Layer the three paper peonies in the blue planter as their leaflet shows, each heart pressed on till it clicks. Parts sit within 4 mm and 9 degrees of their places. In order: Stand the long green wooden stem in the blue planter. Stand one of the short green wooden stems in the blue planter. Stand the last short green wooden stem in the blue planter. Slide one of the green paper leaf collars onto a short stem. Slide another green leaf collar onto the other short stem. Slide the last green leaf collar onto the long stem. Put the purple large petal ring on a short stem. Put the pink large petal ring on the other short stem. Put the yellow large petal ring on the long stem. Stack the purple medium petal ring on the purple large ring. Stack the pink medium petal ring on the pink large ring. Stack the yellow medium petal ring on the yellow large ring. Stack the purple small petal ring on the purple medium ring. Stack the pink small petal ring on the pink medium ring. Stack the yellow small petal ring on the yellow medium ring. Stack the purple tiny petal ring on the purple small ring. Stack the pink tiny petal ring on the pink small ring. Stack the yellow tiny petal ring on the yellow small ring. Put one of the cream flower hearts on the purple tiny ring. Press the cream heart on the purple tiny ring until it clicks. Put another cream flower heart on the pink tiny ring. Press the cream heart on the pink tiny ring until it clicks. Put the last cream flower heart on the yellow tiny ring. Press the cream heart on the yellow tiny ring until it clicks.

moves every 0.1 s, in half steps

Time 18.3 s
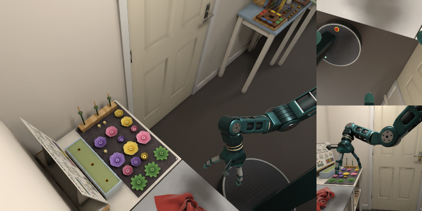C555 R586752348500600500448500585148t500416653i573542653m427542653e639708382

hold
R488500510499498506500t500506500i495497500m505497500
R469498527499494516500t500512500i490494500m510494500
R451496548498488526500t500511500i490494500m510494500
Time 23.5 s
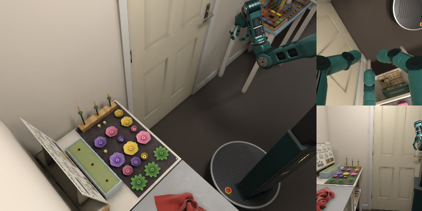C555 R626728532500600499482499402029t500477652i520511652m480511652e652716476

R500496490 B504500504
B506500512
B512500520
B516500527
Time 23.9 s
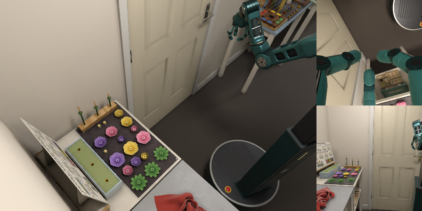C555 R621727530500600500486500401029t500477652i520511652m480511652e649716478

R494506511 B521500534
B526501542
B531501550
B534502555
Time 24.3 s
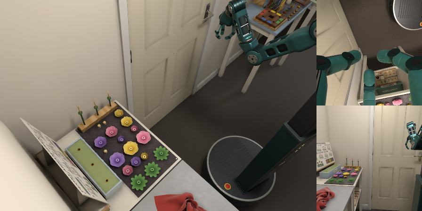C555 R605728532500600500496500400029t500477652i520511652m480511652e638716482

B538502560
B541502565
B545503570
R498502502 B547503576
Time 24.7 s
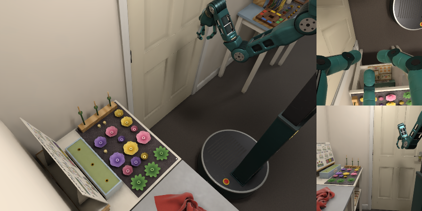C555 R574728529500600500518500402029t500477652i520511652m480511652e620716487

B549504578
B551504581
B553504583
B554504584
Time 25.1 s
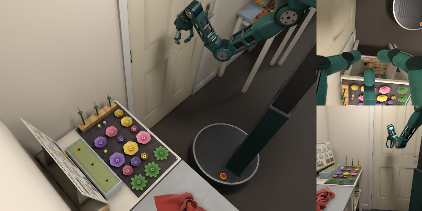C555 R545728520500600500538500408029t500477652i520511652m480511652e596716488

R498500500 B555505586
B554505586
B554505585
B553504581
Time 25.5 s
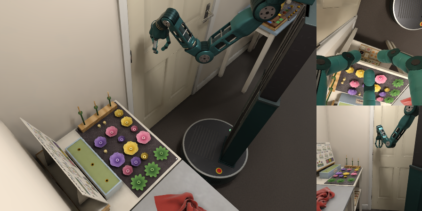C555 R514728501500600500560500420029t500477652i520511652m480511652e571716483

B553504581
B551504579
B549504577
B546504571
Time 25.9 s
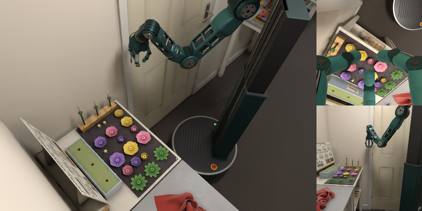C555 R489728476500600500577500437029t500477652i520511652m480511652e549716473

B544503567
B541503562
B537503557
B533503552
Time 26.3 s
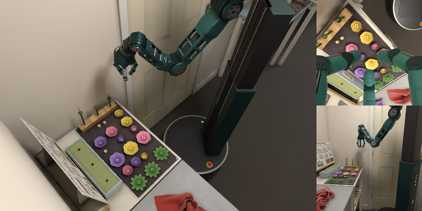C555 R474728452500600500588500453029t500477652i520511652m480511652e534716461

B529502543
B525502536
R502498502 B520502530
B515501524
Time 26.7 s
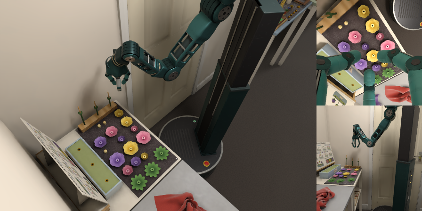C555 R467728436500600500593500464029t500477652i520511652m480511652e526716452

B511501516
R501500504 B506501510
hold
hold
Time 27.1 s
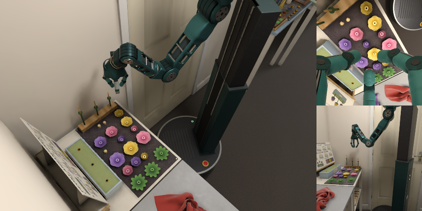C555 R465728433500600500594500466029t500477652i520511652m480511652e523716450

R504498501
hold
hold
hold
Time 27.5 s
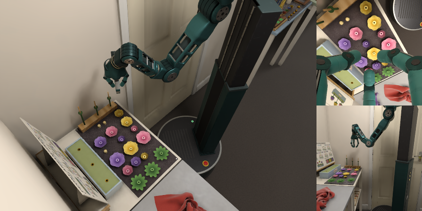C555 R466728433500600500594500467029t500477652i520511652m480511652e523716450

hold
hold
hold
B504500503
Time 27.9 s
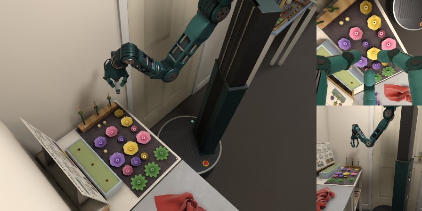C555 R466728433500600500594500467029t500477652i520511652m480511652e523716450

B515500515
B531501528
B543501536
R485508491 B546501536
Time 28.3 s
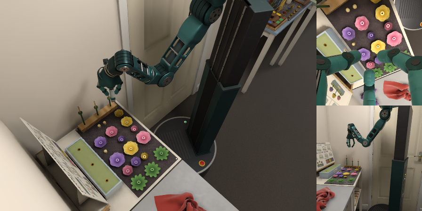C555 R459727418500600500597500476029t500477652i520511652m480511652e515717442

R489506494 B541501533
B528500522
B511499507
R519490509
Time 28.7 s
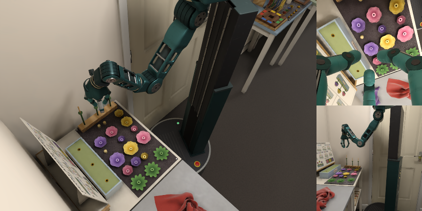C555 R450729407501600501598499482029t500477652i520511652m480511652e506716434

hold
hold
hold
hold
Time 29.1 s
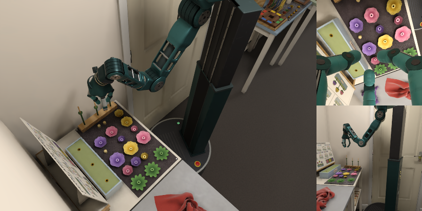C555 R452728409500600500598500482029t500477652i520511652m480511652e506716434

hold
hold
R507496505
hold
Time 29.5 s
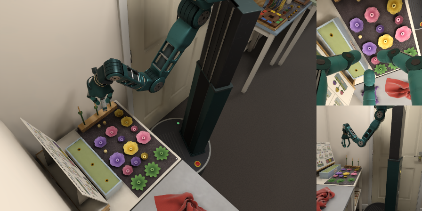C555 R453728408500600500598500482029t500477652i520511652m480511652e506716434

B500500500
R496508497
R496518497e500516500
R500532498e498532498
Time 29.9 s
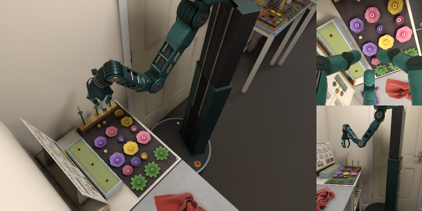C555 R452731408500600500598500482029t500477652i520511652m480511652e507718434

R502544500e500544500
R502550500e504546503
R500550500e504546503
R498546500e500544500
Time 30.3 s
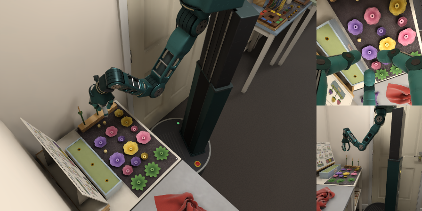C555 R452741408500600500598500482029t500477652i520511652m480511652e507727434

R500542500e500544500
R500542500e500544500
R502542500e500544500
R500544500e500544500
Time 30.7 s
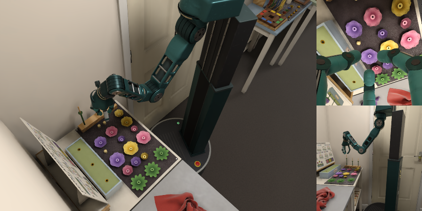C555 R452750408500600500598500482029t500477652i520511652m480511652e507737434

R500538500e498542500
R500528500e493536495
R500512500
hold
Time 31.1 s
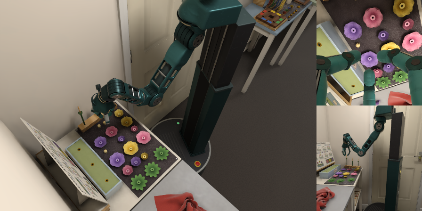C555 R452755408500600500598500482029t500477652i520511652m480511652e506744434

hold
hold
R500502502
R498502502500502500500
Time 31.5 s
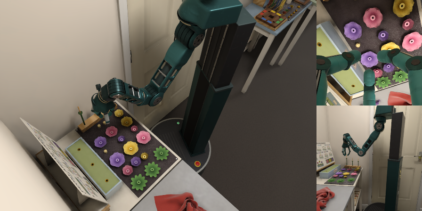C555 R452755408500600500598500482029t500477652i520511652m480511652e506744434

R487498506500510502500
R476492512501522504500
R465492516501530506500
R460496519501534506500
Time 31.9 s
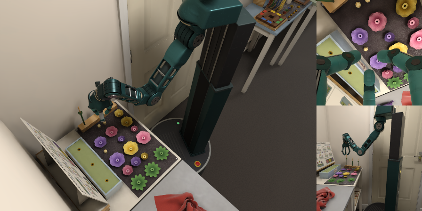C555 R447754411497600501594503466029t500477652i520511652m480511652e504742433

R458498521503536507500
R456498521503536509500
R458500521503536509500
R458500521501536508500
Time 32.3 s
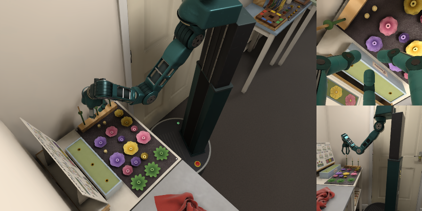C555 R438754415493600503583508445029t500477652i520511652m480511652e499739433

R458500521501536506500
R458502519503534507500
R458504519503534509500
R458504521503536509500
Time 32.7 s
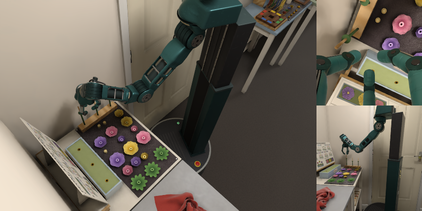C555 R428754420489599507563513423029t500477652i520511652m480511652e494734432

R458504521501536508500
R458506519501536506500
R458506519501534506500
R458508519503534507500
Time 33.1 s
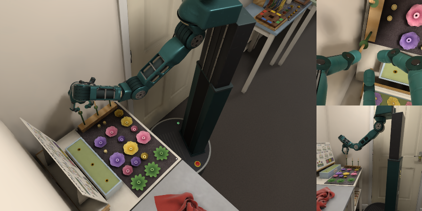C555 R419755424487598512540516410029t500477652i520511652m480511652e488728432

R464514518503530507500
R471516513501526506500
R483510507499516504500
R493502503
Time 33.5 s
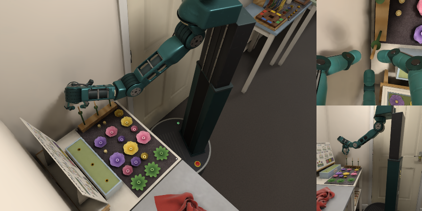C555 R414758427486598515525518405029t500477652i520511652m480511652e483723431

hold
hold
R500526500
R500554500
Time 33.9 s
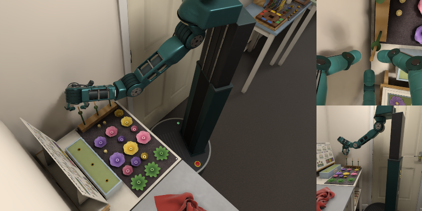C555 R414761427486598515525518405029t500477652i520511652m480511652e483723432

R502574500
R502580500500500502500
R502576500
R502562498
